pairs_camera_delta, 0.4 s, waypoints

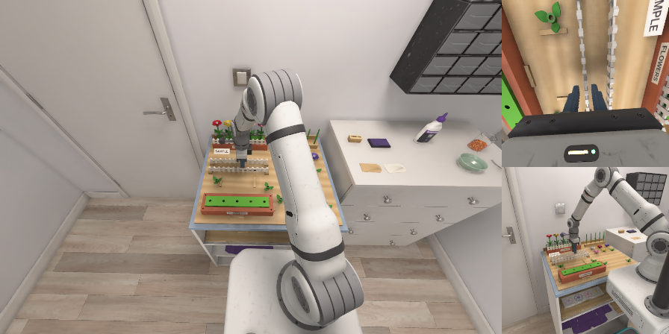R -40 -18 915, 0 63 78, 1 -78 63, 22. Base. Head 2 51. Camera 793, 0 -63 -78

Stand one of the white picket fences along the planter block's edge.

position x=-1 y=+25 z=+31 rotation rx=+0.2 ry=+0.3 rz=+0.4 | base forward=+0 left=+0 turn_left=+0.0 | head pan=-0.2 tilt=-0.1
